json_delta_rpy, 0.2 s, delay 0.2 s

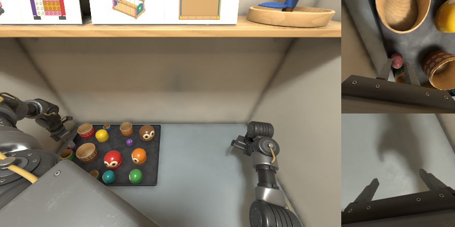R 613 -116 102, 0 0 -100, 0 -100 0, 110. L 240 797 58, 0 0 -100, 4 -100 0, 34. Base. Head 29 43. Camera 124 41 737, 64 35 -68, 48 -88 0

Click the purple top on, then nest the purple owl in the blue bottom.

{"left": {"position": {"x": 25.3, "y": -37.9, "z": 7.3}, "rotation": {"roll": 0.0, "pitch": -0.4, "yaw": 0.0}, "grip": 0.44}}
